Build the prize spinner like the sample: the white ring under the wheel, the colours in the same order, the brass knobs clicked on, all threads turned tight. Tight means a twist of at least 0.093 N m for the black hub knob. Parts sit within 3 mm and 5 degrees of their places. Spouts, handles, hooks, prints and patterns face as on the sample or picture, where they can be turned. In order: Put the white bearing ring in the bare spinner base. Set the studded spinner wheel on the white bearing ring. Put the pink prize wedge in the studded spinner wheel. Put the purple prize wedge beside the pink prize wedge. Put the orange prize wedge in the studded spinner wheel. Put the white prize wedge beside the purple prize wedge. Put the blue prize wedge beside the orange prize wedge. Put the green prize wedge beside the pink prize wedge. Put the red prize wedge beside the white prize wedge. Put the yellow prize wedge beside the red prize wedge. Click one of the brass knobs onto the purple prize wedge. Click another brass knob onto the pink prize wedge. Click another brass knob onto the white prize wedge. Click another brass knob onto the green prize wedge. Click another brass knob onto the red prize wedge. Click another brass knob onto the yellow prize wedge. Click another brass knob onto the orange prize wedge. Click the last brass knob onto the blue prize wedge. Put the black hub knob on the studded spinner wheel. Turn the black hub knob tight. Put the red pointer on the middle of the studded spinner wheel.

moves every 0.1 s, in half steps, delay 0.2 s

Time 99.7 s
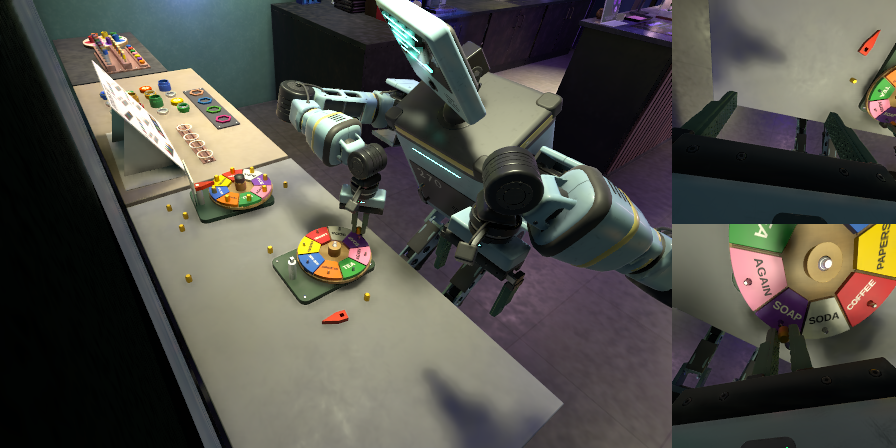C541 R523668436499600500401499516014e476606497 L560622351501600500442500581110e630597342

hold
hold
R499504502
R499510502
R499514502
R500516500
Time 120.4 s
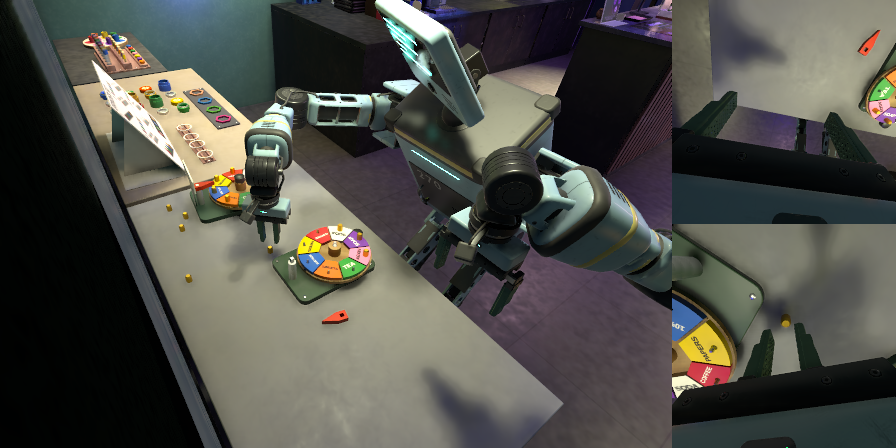C541 R462675431500600500401500514027e472615508 L559622351501600500442500581110e630598342

hold
hold
R500506500
R500514500
R500526500
R500532500
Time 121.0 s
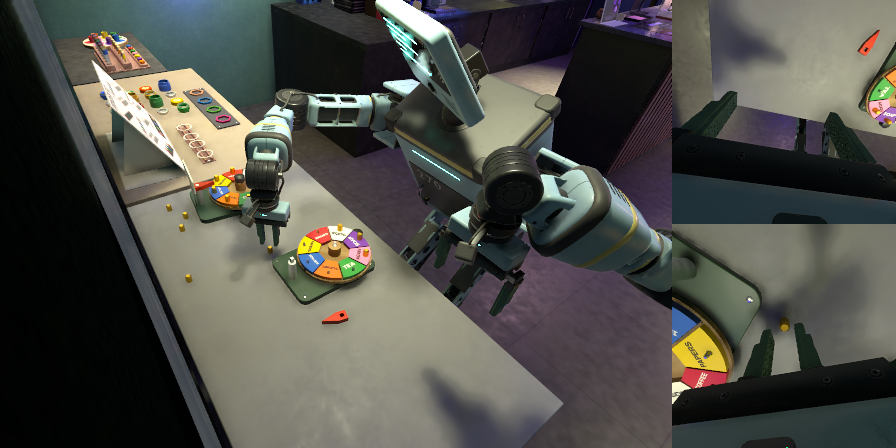C541 R462677431500600500401500514027e472616508 L560622351501600500442500581110e630598342

R500528500
R500518500500500500479
R500510500
R500506500
hold
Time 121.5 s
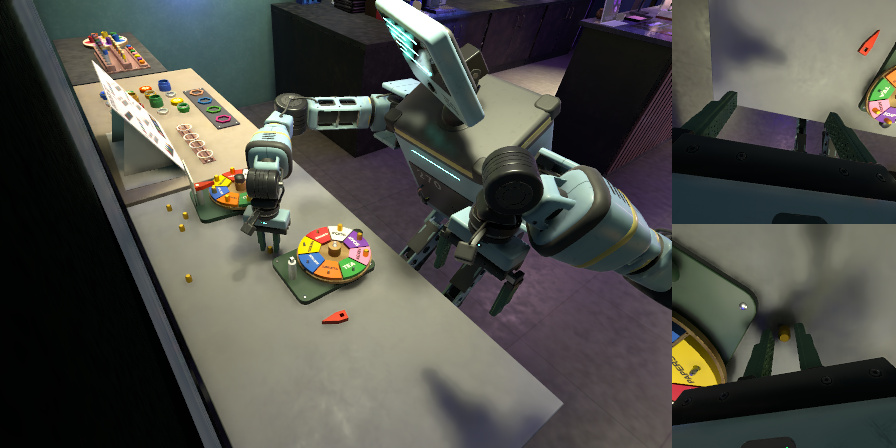C541 R462683431500600500401500514016e471619507 L560622351501600500442500581110e630598342

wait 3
R500492500
R504478500
R521460491
R541448481
R564446473
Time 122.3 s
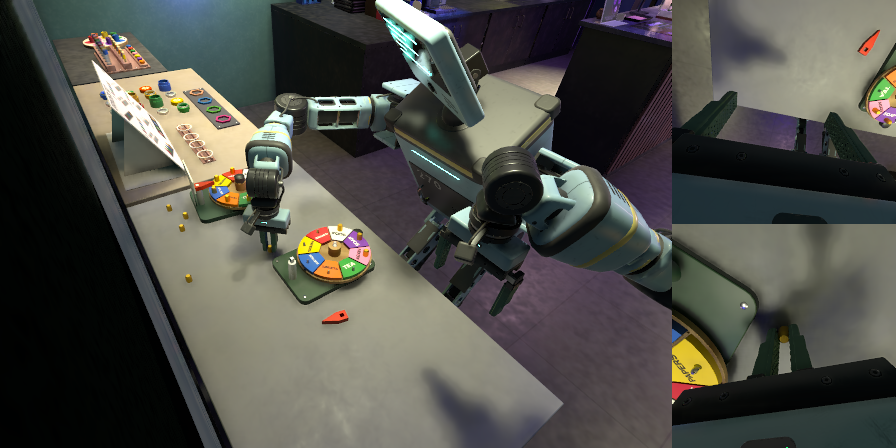C541 R463680431500600500401500514014e472617507 L559622351501600501442500581110e630598342

R581450466
R589460461
R592472460
R596484459e519480449
R594490460
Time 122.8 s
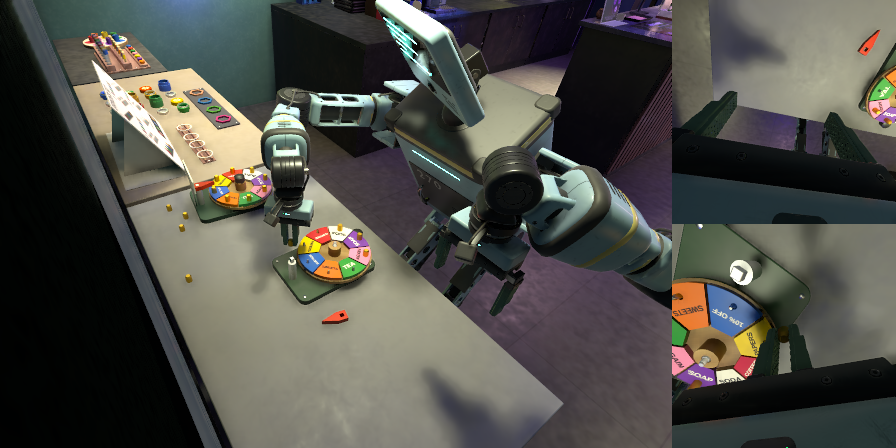C541 R482667422500600500401500514014e475611498 L560622351501600500442500581110e630598342

R596494459
R595500458
R587504462
R574510468
R553512477
